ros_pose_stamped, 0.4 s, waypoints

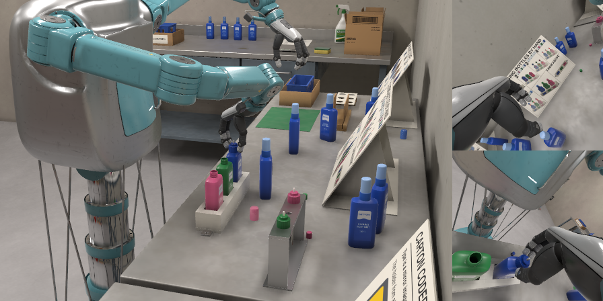R 372 53 145, 0 2 -100, -84 55 1, 31, tips 15 24 124, 21 70 125, 4 70 125. L 455 382 308, 0 0 -100, -97 26 0, 48, tips 15 -15 124, 21 -78 125, 4 -78 125. Base. Camera 761 -1314 649, -27 90 -34, 96 29 -1
right_pose: {position: {x: 0.3724, y: 0.0531, z: 0.1454}, orientation: {x: -0.475, y: 0.880, z: 0.008, w: 0.002}}
right_gripper: {position: 0.0313}
right_thumb: {thumb_x: 0.0148, thumb_y: 0.0238, thumb_z: 0.1243}
right_index: {index_x: 0.0212, index_y: 0.0701, index_z: 0.1251}
right_middle: {middle_x: 0.0044, middle_y: 0.0700, middle_z: 0.1248}
left_pose: {position: {x: 0.4547, y: 0.3816, z: 0.3084}, orientation: {x: 0.610, y: -0.793, z: 0.001, w: 0.001}}
left_gripper: {position: 0.0480}
left_thumb: {thumb_x: 0.0149, thumb_y: -0.0152, thumb_z: 0.1243}
left_index: {index_x: 0.0211, index_y: -0.0781, index_z: 0.1254}
left_middle: {middle_x: 0.0043, middle_y: -0.0783, middle_z: 0.1250}
base: {forward: 0.0000, left: 0.0000, turn_left: 0.000}

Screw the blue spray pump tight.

right_pose: {position: {x: 0.3723, y: 0.0535, z: 0.1453}, orientation: {x: -0.736, y: 0.677, z: 0.003, w: 0.003}}
right_gripper: {position: 0.0309}
right_thumb: {thumb_x: 0.0150, thumb_y: 0.0243, thumb_z: 0.1243}
right_middle: {middle_x: 0.0045, middle_y: 0.0699, middle_z: 0.1248}
left_pose: {position: {x: 0.4545, y: 0.3816, z: 0.3084}, orientation: {x: 0.610, y: -0.793, z: 0.002, w: 0.001}}
